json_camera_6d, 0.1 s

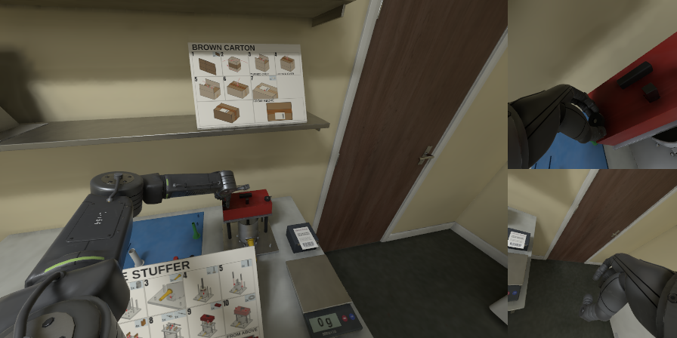R 453 154 278, 0 85 52, 50 -45 74, 17, tips 14 19 90, 14 60 91, 5 37 63, -9 34 55, -18 33 50. L -122 149 770, 0 86 52, 38 48 -79, 25, tips 14 -20 105, 20 -58 105, 5 -58 105, -9 -33 55, -18 -33 50. Base. Head 30 31. Camera 786, 0 -85 -52
{"right": {"position": [0.453, 0.154, 0.278], "rotation": [-0.868, -0.259, 0.424, 0.497, -0.454, 0.740], "gripper": 0.017, "thumb": [0.014, 0.019, 0.090], "index": [0.014, 0.060, 0.091], "middle": [0.005, 0.037, 0.063], "ring": [-0.009, 0.034, 0.055], "little": [-0.018, 0.033, 0.050]}, "left": {"position": [-0.122, 0.149, 0.770], "rotation": [0.926, -0.195, 0.324, 0.378, 0.480, -0.792], "gripper": 0.025, "thumb": [0.014, -0.020, 0.105], "index": [0.020, -0.058, 0.105], "middle": [0.005, -0.058, 0.105], "ring": [-0.009, -0.033, 0.055], "little": [-0.018, -0.033, 0.050]}, "base": [0.000, 0.000, 0.000], "head": [0.522, 0.548]}

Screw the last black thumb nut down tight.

{"right": {"position": [0.453, 0.154, 0.278], "rotation": [-0.868, -0.258, 0.424, 0.497, -0.454, 0.740], "gripper": 0.016, "thumb": [0.014, 0.019, 0.090], "index": [0.014, 0.060, 0.091], "middle": [0.005, 0.037, 0.063], "ring": [-0.009, 0.034, 0.056], "little": [-0.018, 0.033, 0.051]}, "left": {"position": [-0.123, 0.150, 0.770], "rotation": [0.978, 0.110, -0.180, -0.211, 0.507, -0.836], "gripper": 0.006, "thumb": [0.014, -0.036, 0.100], "index": [0.019, -0.051, 0.103], "middle": [0.005, -0.052, 0.102], "ring": [-0.009, -0.033, 0.052], "little": [-0.017, -0.033, 0.048]}, "base": [0.000, 0.000, 0.000], "head": [0.520, 0.549]}
